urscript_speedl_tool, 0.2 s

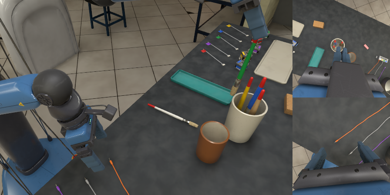R -127 509 327, 28 96 -4, 9 -7 -99, 94. L 257 241 464, 51 83 -23, -41 0 -91, 6. Camera 606, 0 69 72, 100 0 0

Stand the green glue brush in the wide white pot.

speedl(in_tool([0.000, 0.000, 0.000, 0.00, 0.00, 0.00]), a=5) # right
rq_move(0) # right
speedl(in_tool([0.072, 0.003, 0.088, 0.04, 0.13, 0.03]), a=5) # left
rq_move(255) # left
